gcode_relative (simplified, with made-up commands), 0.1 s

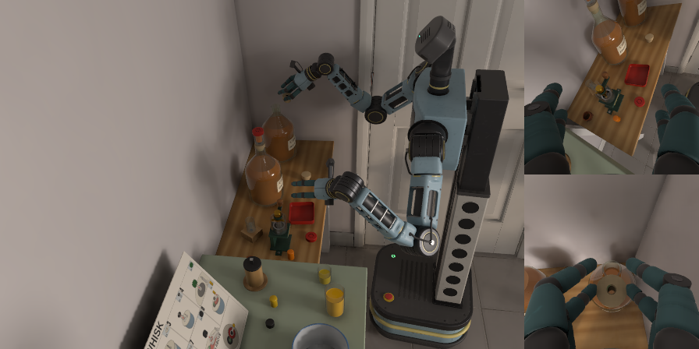R 643 -218 335, 79 2 -61, 2 -100 0, 33, tips 19 -25 131, 19 24 131, -19 25 131, -19 -26 131. L 402 355 325, 58 -53 -62, -81 -47 -35, 112, tips 19 66 131, 19 -66 131, -19 -66 131, -19 66 131. Base. Camera 132 1467 1364, 28 -72 -64, -95 -28 -11

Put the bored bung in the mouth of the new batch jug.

T1 G91 G1 X11.8 Y0.0 Z-2.7 A0.0 B0.0 C0.0 S33.4
